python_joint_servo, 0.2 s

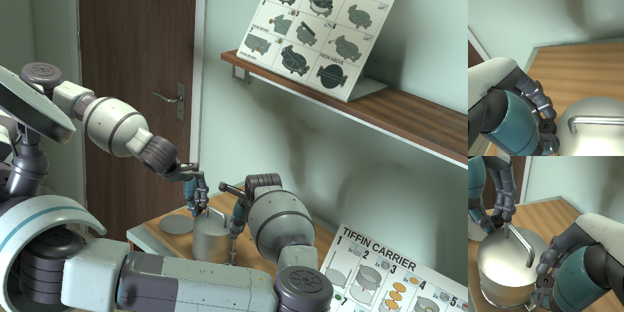R joints 107 45 -86 107 81 -51 28, 701 -19 992, -18 19 -97, 77 64 -1, 18, tips 22 40 153, 34 79 155, 9 79 154. L joints 121 49 -104 126 48 -82 120, 680 136 992, 13 -21 -97, -84 -54 1, 20, tips 22 -36 153, 34 -77 155, 9 -77 154. Torso joints 457. Base. Camera -379 -1217 2075, 58 66 -47, 77 -63 7
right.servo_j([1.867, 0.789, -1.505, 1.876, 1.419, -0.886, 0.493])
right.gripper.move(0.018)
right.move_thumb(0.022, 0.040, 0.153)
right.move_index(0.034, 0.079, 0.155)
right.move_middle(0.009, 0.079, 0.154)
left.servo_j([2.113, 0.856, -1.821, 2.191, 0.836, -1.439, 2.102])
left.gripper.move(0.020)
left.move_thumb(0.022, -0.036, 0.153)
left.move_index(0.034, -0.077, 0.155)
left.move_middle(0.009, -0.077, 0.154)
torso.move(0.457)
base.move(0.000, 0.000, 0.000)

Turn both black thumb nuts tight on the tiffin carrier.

right.servo_j([1.868, 0.797, -1.513, 1.969, 1.138, -0.958, 0.932])
right.gripper.move(0.002)
right.move_thumb(0.024, 0.058, 0.147)
right.move_index(0.032, 0.069, 0.151)
right.move_middle(0.008, 0.069, 0.150)
left.servo_j([2.131, 0.968, -1.843, 2.172, 0.874, -1.095, 1.672])
left.gripper.move(0.003)
left.move_thumb(0.022, -0.049, 0.150)
left.move_index(0.033, -0.070, 0.153)
left.move_middle(0.008, -0.070, 0.152)
